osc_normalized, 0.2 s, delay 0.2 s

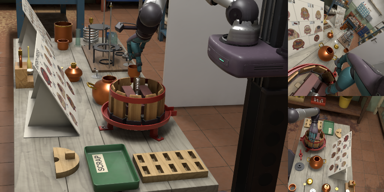R 427 -73 220, -5 0 -100, 14 -99 -1, 67, tips 17 -7 124, 19 32 79, 4 119 124, -13 114 119, -29 107 101. Base. Camera 832 1543 799, -25 -89 -39, -97 24 6

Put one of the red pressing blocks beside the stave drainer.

[0.067, 0.147, -0.063, -0.013, 0.010, -0.003, -0.39, 0.000, 0.000, 0.000, 0.000, 0.000, 0.000, 0.000, 0.000, 0.000, 0.000, 0.000, 0.000, 0.000, 0.000, 0.000, 0.000, 0.000, 0.000]
